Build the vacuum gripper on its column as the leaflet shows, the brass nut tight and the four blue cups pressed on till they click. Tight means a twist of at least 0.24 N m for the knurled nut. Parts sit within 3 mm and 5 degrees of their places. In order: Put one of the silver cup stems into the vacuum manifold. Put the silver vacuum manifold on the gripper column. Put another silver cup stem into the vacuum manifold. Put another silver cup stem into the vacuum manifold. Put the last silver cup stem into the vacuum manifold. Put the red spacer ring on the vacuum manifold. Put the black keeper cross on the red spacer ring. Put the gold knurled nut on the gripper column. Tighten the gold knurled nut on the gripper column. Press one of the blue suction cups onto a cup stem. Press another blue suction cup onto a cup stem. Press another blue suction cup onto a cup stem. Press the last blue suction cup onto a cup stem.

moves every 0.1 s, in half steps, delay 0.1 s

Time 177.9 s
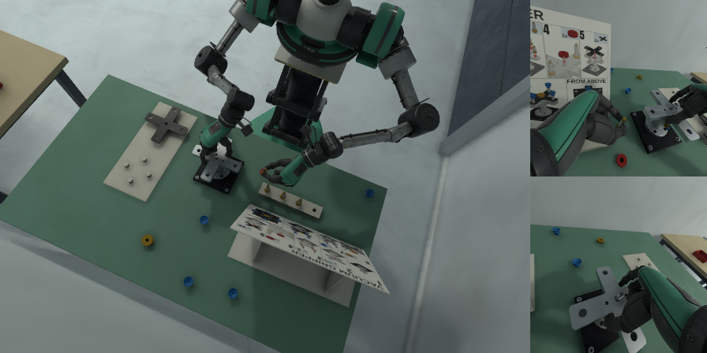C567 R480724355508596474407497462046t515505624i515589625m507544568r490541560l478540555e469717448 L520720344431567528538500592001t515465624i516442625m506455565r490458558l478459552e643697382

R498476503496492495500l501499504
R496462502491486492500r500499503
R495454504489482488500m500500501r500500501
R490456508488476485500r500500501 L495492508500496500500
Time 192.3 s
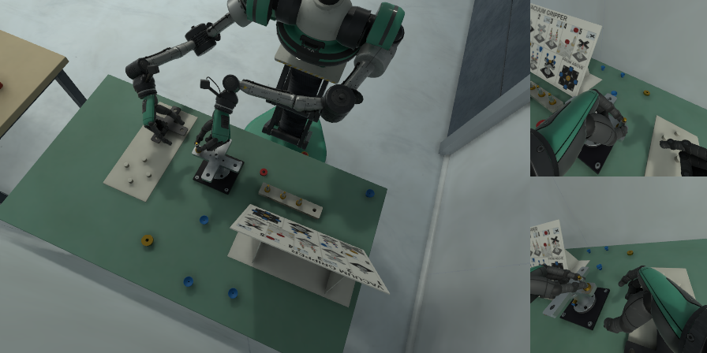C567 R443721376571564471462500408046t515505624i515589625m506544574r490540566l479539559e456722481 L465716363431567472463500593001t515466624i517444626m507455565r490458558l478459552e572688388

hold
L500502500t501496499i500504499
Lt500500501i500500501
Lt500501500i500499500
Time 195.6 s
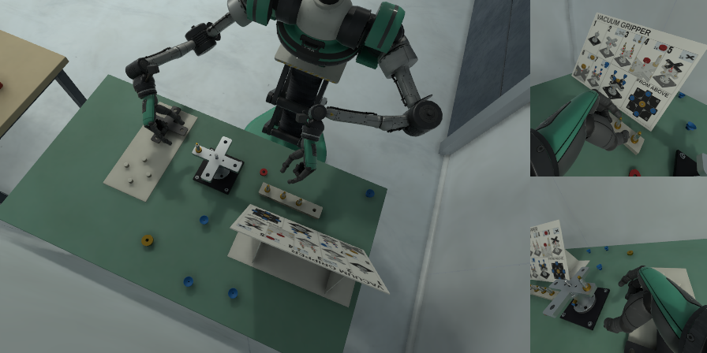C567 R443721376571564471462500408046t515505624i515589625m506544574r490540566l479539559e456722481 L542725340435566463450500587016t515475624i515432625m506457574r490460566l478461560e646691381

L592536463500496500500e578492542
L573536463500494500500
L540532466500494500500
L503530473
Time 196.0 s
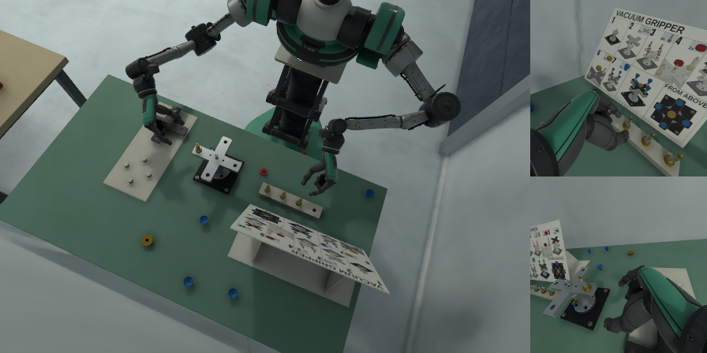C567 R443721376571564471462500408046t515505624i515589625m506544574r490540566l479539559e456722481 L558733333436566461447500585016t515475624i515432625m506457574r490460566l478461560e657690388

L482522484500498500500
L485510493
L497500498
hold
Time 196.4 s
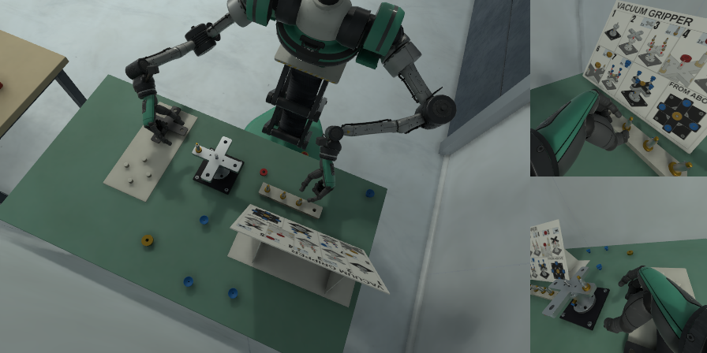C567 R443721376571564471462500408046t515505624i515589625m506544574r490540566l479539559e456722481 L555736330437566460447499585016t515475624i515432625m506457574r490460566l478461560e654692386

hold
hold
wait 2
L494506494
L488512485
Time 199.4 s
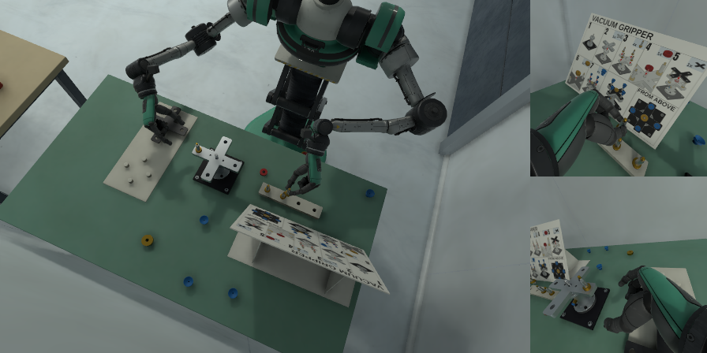C567 R443721376571564471462500408046t515505624i515589625m506544574r490540566l479539559e456722481 L534721330434567465453500588001t515465624i516443626m506456564r490458558l478459552e636690377

L399466522500506500500e409488479
L400468525500506500500e408490485
L400468525500508500500e411492491
L400472525e408490497
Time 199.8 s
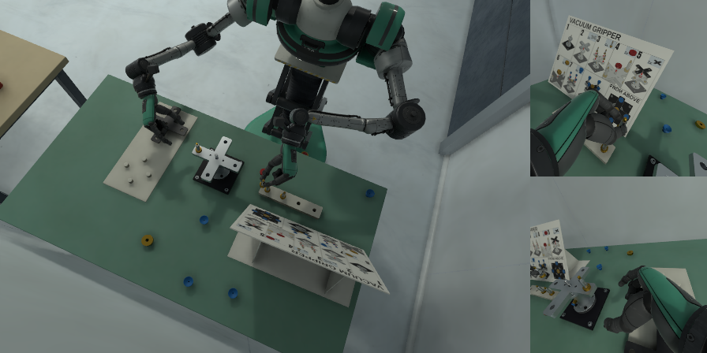C567 R443721376571564471462500408046t515505624i515589625m506544574r490540566l479539559e456722481 L513714335433567468457500590000t515465625i516443626m506455564r490458557l478459552e617687374

L399470522502506501500e406486503
L398474524502506501500e407488510
L402476521499506502500e409488517
L413488519499508502500e425492519
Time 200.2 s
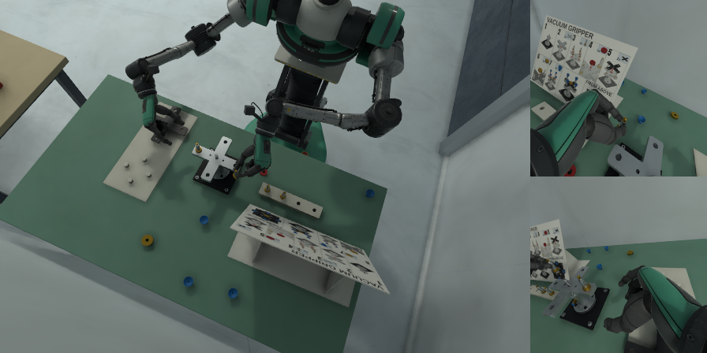C567 R443721376571564471462500408046t515505624i515589625m506544574r490540566l479539559e456722481 L492709340432567472461499592000t515465625i516443626m506455564r490458557l478459552e597685376

L428498514499508502500e439496518
L448512508500506500500
L466520502500504500500
L484514499
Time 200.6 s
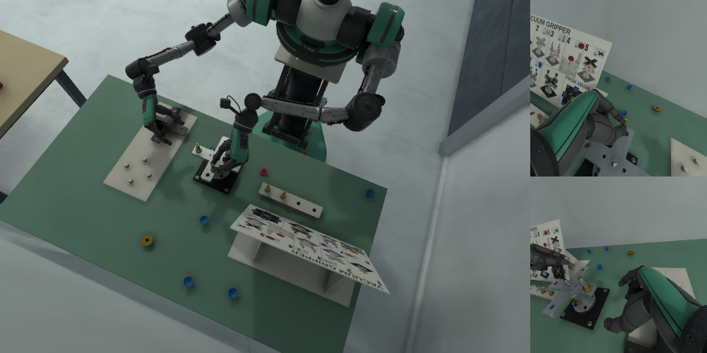C567 R443721376571564471462500408046t515505624i515589625m506544574r490540566l479539559e456722481 L478710342430567475466499594000t515465625i516443626m506455564r490458557l478459552e587685379

hold
hold
L502500501
hold
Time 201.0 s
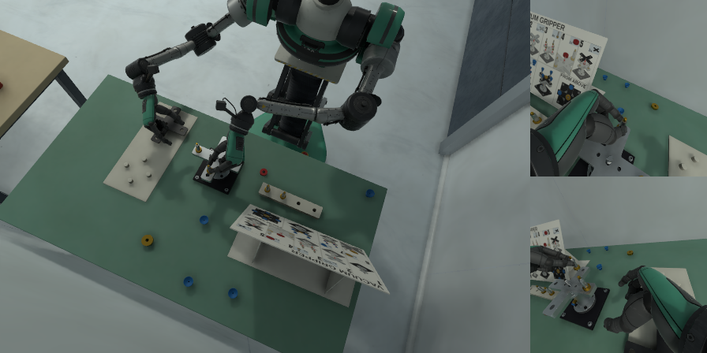C567 R443721376571564471462500408046t515505624i515589625m506544574r490540566l479539559e456722481 L476711342430567475466499594000t515465625i516443626m506455564r490458557l478459552e586685379

hold
hold
L498500499
L495500497
L492502497
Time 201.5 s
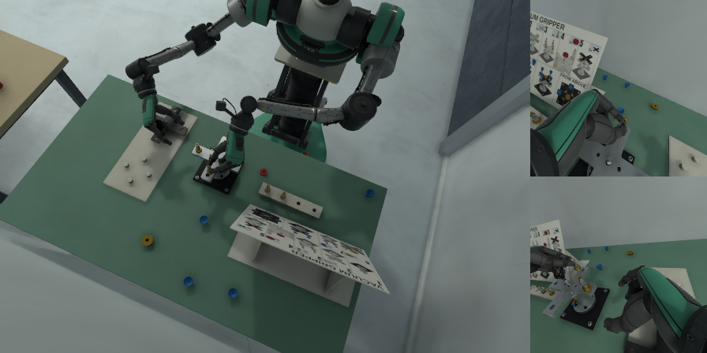C567 R443721376571564471462500408046t515505624i515589625m506544574r490540566l479539559e456722481 L476711342430567475466499594000t515465625i516443626m506455564r490458557l478459552e586685380

L492502497
L493502496
L493504496
L497506498
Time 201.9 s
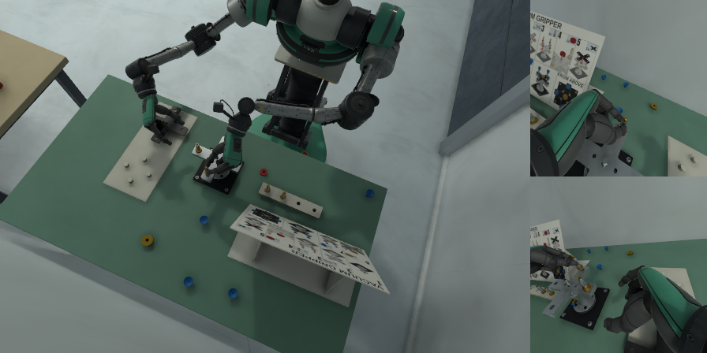C567 R443721376571564471462500408046t515505624i515589625m506544574r490540566l479539559e456722481 L474712341430567476466499594000t515465625i516443626m506455564r490458557l478459552e584686381

L498508499
L500508500
L500508500
L502508501
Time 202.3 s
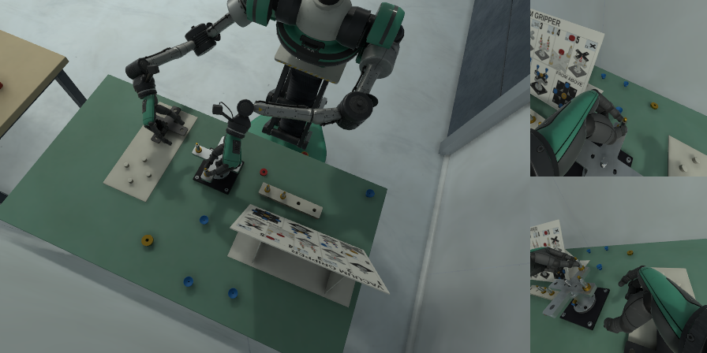C567 R443721376571564471462500408046t515505624i515589625m506544574r490540566l479539559e456722481 L474714341430567476466499594000t515465625i516443626m506455564r490458557l478459552e584687381

L502508501
L500508500
L500504500
hold
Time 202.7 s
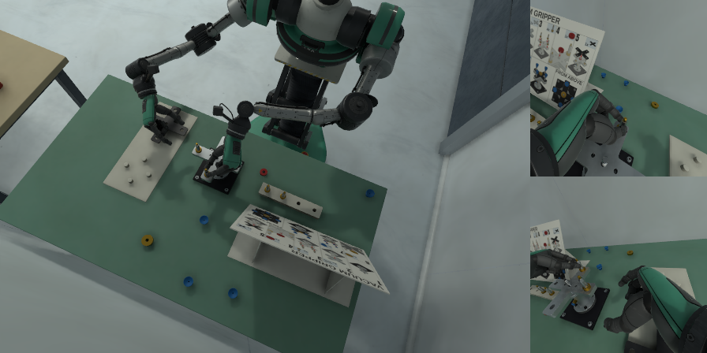C567 R443721376571564471462500408046t515505624i515589625m506544574r490540566l479539559e456722481 L474715341430567475466499594000t515465625i516443626m506455564r490458557l478459552e584687381

hold
hold
L500500500t501496499i501505499
Lt499500500i500499500
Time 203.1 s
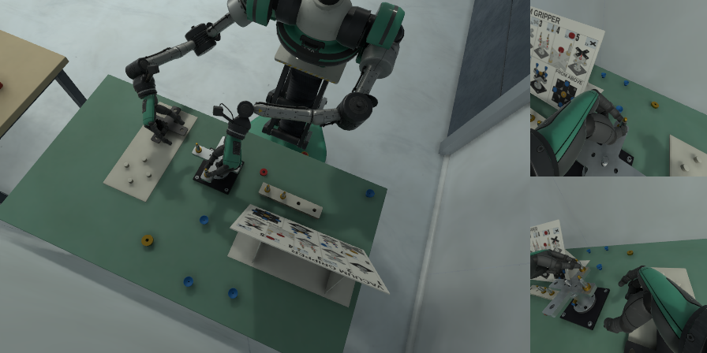C567 R443721376571564471462500408046t515505624i515589625m506544574r490540566l479539559e456722481 L474715341430567475466499594001t516465625i516443626m506455564r490458557l478459552e584687381

Lt500501500
Lt500501500i500498500
Lt500502500i500498500
L500498500t500503500i499497500
Lt500508499i499492499m500500502r500501502l500501502
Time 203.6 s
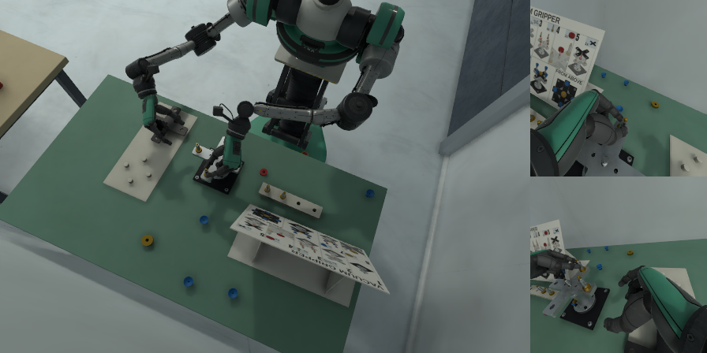C567 R443721376571564471462500408046t515505624i515589625m506544574r490540566l479539559e456722481 L474715341430567476466499594004t515467625i516441626m506455564r490458557l478459552e584687381

Lt500506499i499492499m500503504r500503503l501502503
Lm500502505r500501506l501501505
Lt500501500i500498500m500500503r500500505
L508482503500498500500m500500502l500500503
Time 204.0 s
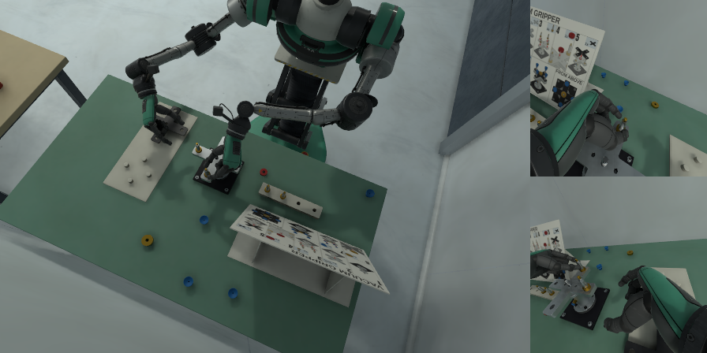C567 R443721376571564471462500408046t515505624i515589625m506544574r490540566l479539559e456722481 L474715341430567476466499594013t515474624i515433625m506457569r490460562l479461557e584687381

L517462506500494500500m500500502r500500502e509478494
L541454509500490500500t500499500m500500502r500500502l500500502
L567464509498484499500t500501500i500499500m500500502
L590490507498484499500m500500502
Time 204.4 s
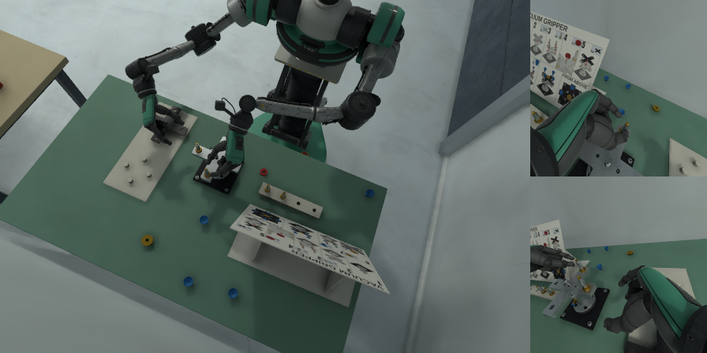C567 R443721376571564471462500408046t515505624i515589625m506544574r490540566l479539559e456722481 L480708342431567472461499592013t515474624i515433626m506457571r490460565l479461559e589684378

L602514503500486500500m500500502e578510478
L607532499500488500500m500500502e587516481
L604540499500488500500m500499502e586518488
L604546499501488498500e584522494
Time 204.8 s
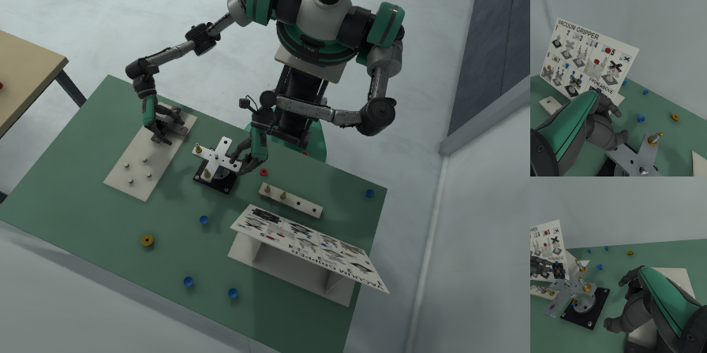C567 R443721376571564471462500408046t515505624i515589625m506544574r490540566l479539559e456722481 L501711342434566464452500588015t515475624i515431626m506458573r490459566l479461560e606687374

L603546498501488498500e584520498
L603548498500488500500e585518504
L603548498500488500500e586516509
L602548495500490500500e586514516
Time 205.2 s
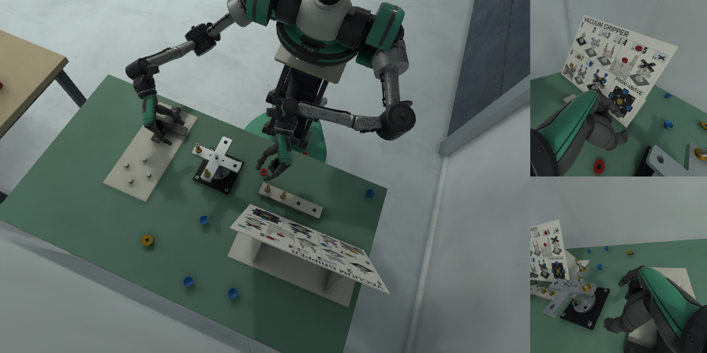C567 R443721376571564471462500408046t515505624i515589625m506544574r490540566l479539559e456722481 L522721342437566459445500584016t515475624i515431626m507457574r490459566l479461560e624691375

L600548494500490500500e583512521
L585548492498488499500e564512519
L561548489499484497500
L525540483501486498500
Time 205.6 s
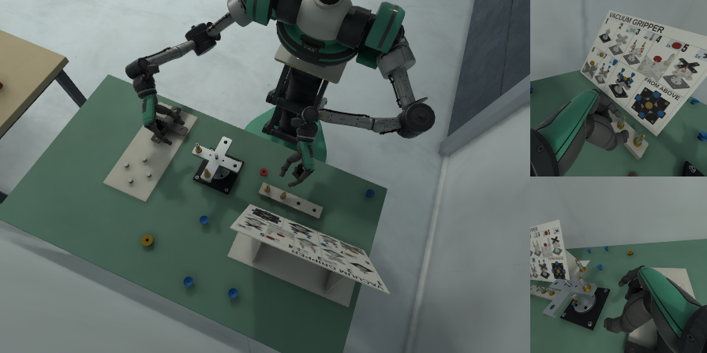C567 R444721376571564471462500408046t515505624i515589625m506544574r490540566l479539559e456722481 L541731340441566454438500579016t515475624i515431626m507457574r490459566l479461560e638694379

L495528478500490500500
L485518483500494500500
hold
hold
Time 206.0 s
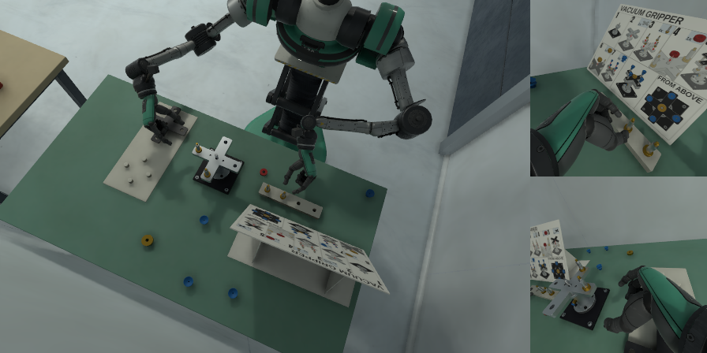C567 R443721376571564471462500408046t515505624i515589625m506544574r490540566l479539559e456722481 L541736337444567450434500575016t515475624i515431626m507457574r490459566l479461560e634696378

hold
hold
L494506491
L488512485
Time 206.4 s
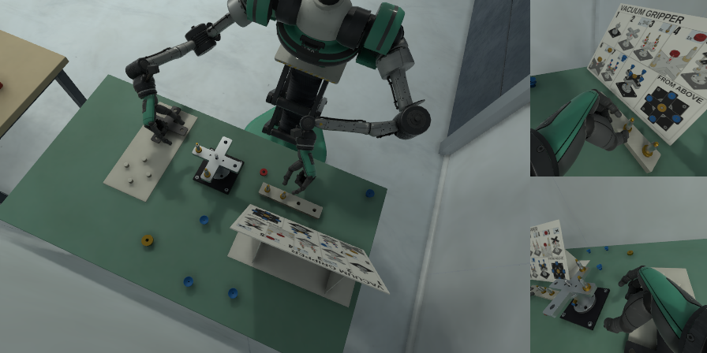C567 R443721376571564471462500408046t515505624i515589625m506544574r490540566l479539559e456722481 L541737336444566450433500575016t515475624i515431626m507457574r490459566l479461560e634696378

L486514484
L488510485t500498500i500503500
L489508488t500496500i500506500
L491506492t500496500
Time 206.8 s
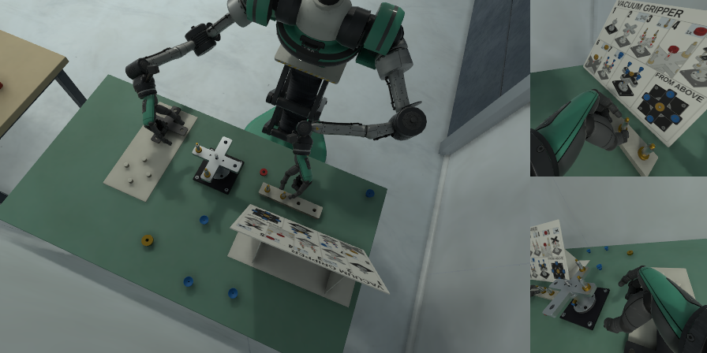C567 R443721376571564471462500408046t515505624i515589625m506544574r490540566l479539559e456722481 L538739333444567450433500575012t515473624i515434626m507457574r490459566l479461560e631697378

L496504495t500496500i500506500
L498502499t500496500i500506500
Li501506500
Lt500496500i501506500
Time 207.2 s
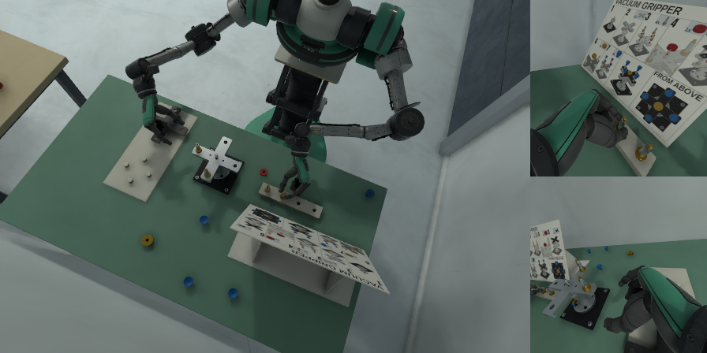C567 R443721376571564471462500408046t515505624i515589625m506544574r490540566l479539559e456722481 L537740332444566450433500575004t515468624i516441626m506457574r490459566l479461560e630698378

Lt500496500i501506500
Lt499500500i500502499
Lt500496499i501506498m500500499r500500499l500500499
Lt500493498i501508497m500500497r500500497l500500497
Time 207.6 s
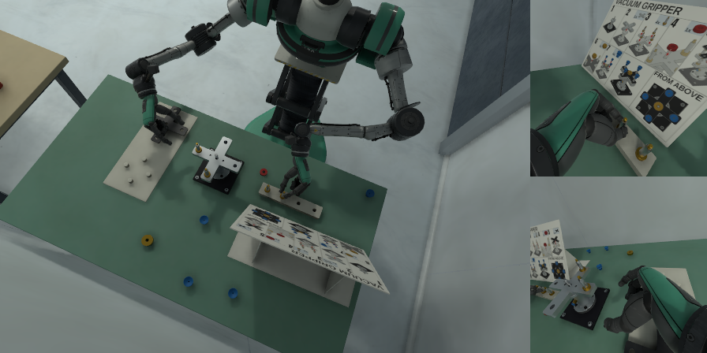C567 R443721376571564471462500408046t515505624i515589625m506544574r490540566l479539559e456722481 L537740332444566450433500575002t515468625i516444626m506457574r490459566l479461560e630698378

Lt501492498l501500497
Lt501492498i501508498m500500497r500500497
L500496500m500500497r500500497l501499498
L500482500500502500500m500500497l500500498
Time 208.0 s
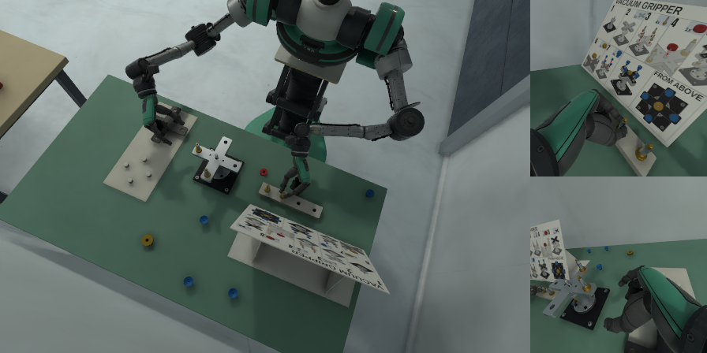C567 R443721376571564471462500408046t515505624i515589625m506544574r490540566l479539559e456722481 L537740332444567450433500575001t515467624i516444626m507456570r490460562l479460556e630698378

L499462502500506500500m500500497r500500497l500500498
L493442503500510500500i501508497m500500497l500500498
L482428506500512500500
L455424515500514500500m500499498r499499498l500499498
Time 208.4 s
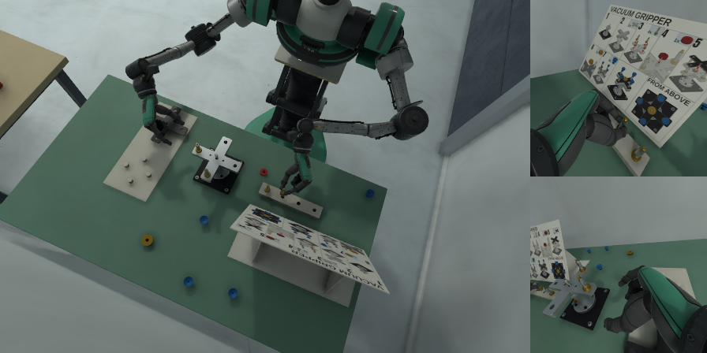C567 R443721376571564471462500408046t515505624i515589625m506544574r490540566l479539559e456722481 L536729333442567454438500579001t515467624i516445626m507456566r490460559l479460554e632694377

L433426524500514500500e455474486
L416432532500512500500e434474485
L411438536500512500500e425478488
L411446548500514500500e424482493
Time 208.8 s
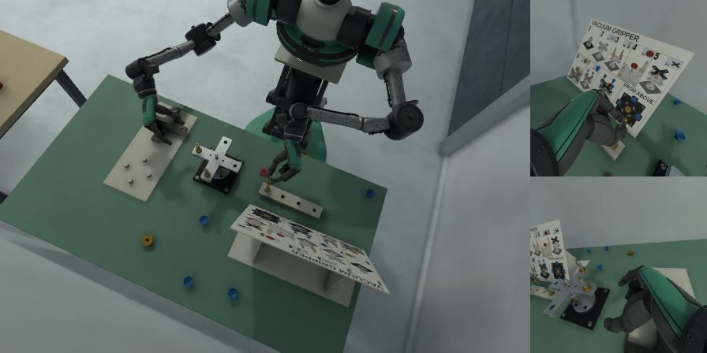C567 R443721376571564471462500408046t515505624i515589625m506544574r490540566l479539559e456722481 L519715339438567459446500584002t515467624i516445626m507455565r490459558l478459552e620689374

L417452557500514500500e427484497
L425462571500514500500e433486501
L434472584500516500500e439490504
L442484596500516500500e441496508
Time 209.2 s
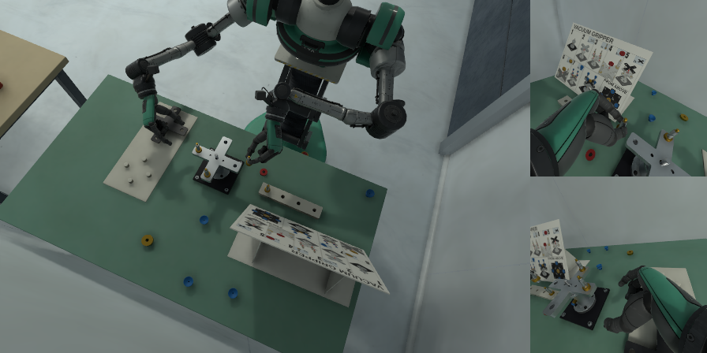C567 R443721376571564471462500408046t515505624i515589625m506544574r490540566l479539559e456722481 L503707354434567466455500589002t515467624i516445626m507455565r490459558l478459552e606686374

L448496598500514500500e441502511
L452504584499512502500e448504512
L456512562500512500500e457506513
L460522534500510500500e468508510
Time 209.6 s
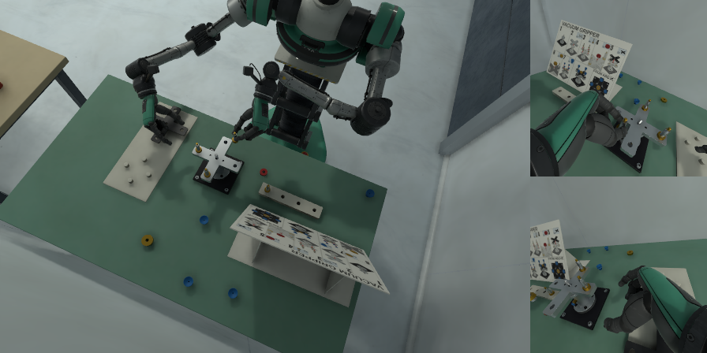C567 R443721376571564471462500408046t515505624i515589625m506544574r490540566l479539559e456722481 L493708371431567472463501593002t515467624i516445626m507455565r490459558l478459552e595687377

L467524512500508500500
L482518503
hold
hold
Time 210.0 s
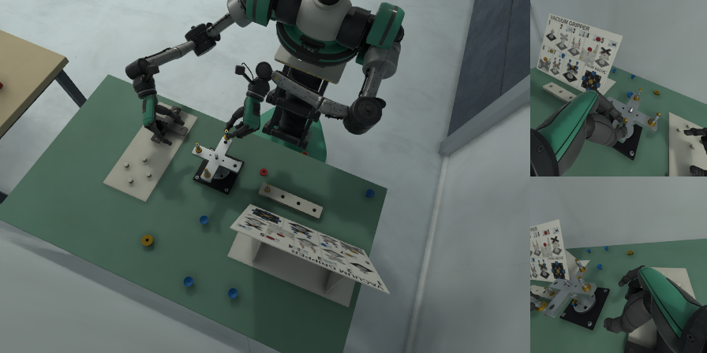C567 R443721376571564471462500408046t515505624i515589625m506544574r490540566l479539559e456722481 L488711373430567475466501594002t515467624i516445626m507455565r490459558l478459552e591688378

L501498498
hold
hold
hold
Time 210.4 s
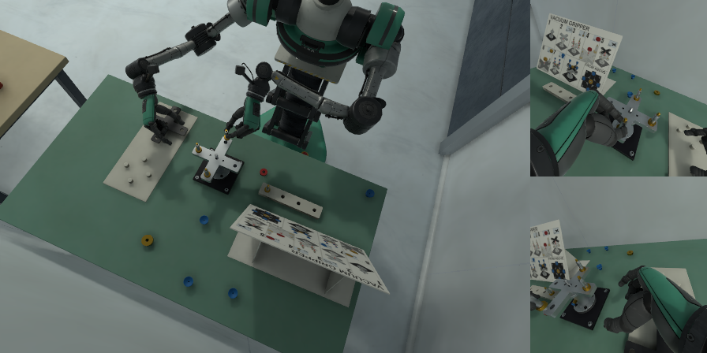C567 R443721376571564471462500408046t515505624i515589625m506544574r490540566l479539559e456722481 L488711373430567475466501594002t515467624i516445626m507455565r490459558l478459552e591688378

L500500500
L498500496
L496502495
L494504494
L494504494
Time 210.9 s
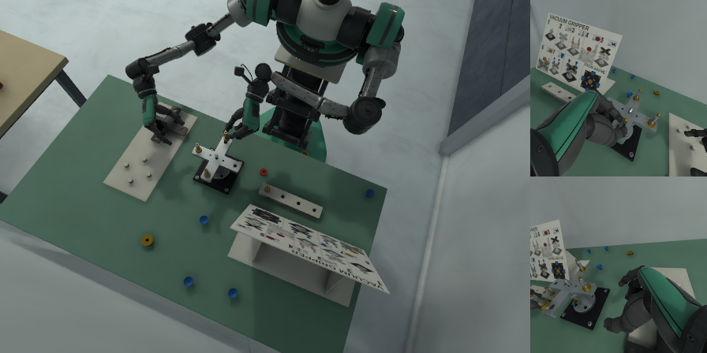C567 R443721376571564471462500408046t515505624i515589625m506544574r490540566l479539559e456722481 L488712372430567475466501594002t515467624i516445626m507455565r490459558l478459552e591689378

L496504495
L497506498
L500508500
L500508500
